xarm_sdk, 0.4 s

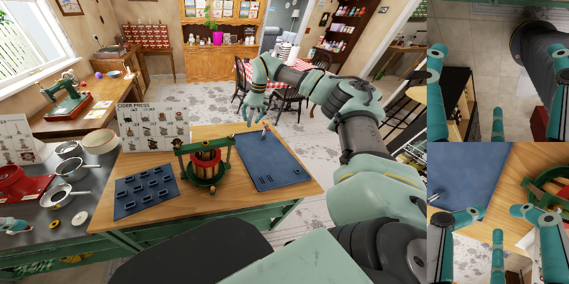R 557 -383 288, 0 -1 -100, 26 97 0, 41, tips 0 -28 147, 25 14 147, -25 14 147. L 291 382 365, 0 0 -100, 35 -94 0, 142, tips 0 82 147, 71 -41 147, -71 -41 147. Base. Head -22 43. Camera 101 -5 672, 68 -28 -68, -37 -93 2
right.set_servo_cartesian([557.1, -382.5, 287.6, -179.7, 0.3, 164.8])
right.set_gripper_position(243)
right.move_thumb(0.0, -28.5, 146.8)
right.move_index(24.6, 13.9, 147.0)
right.move_middle(-24.5, 14.2, 146.8)
left.set_servo_cartesian([291.5, 381.6, 364.7, -179.7, 0.0, 20.7])
left.set_gripper_position(850)
left.move_thumb(0.0, 82.0, 146.6)
left.move_index(71.1, -41.0, 146.5)
left.move_middle(-71.1, -41.0, 146.5)
base.move(0.0, 0.0, 0.0)
head.move(-21.6, 43.2)

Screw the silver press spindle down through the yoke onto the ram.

right.set_servo_cartesian([562.6, -384.5, 285.0, -179.9, 0.0, 164.8])
right.set_gripper_position(244)
right.move_thumb(0.0, -28.2, 146.8)
right.move_index(24.7, 14.3, 147.2)
right.move_middle(-24.6, 14.3, 146.7)
left.set_servo_cartesian([296.8, 378.7, 364.6, -179.5, 0.2, 20.8])
base.move(11.9, -110.0, 6.0)
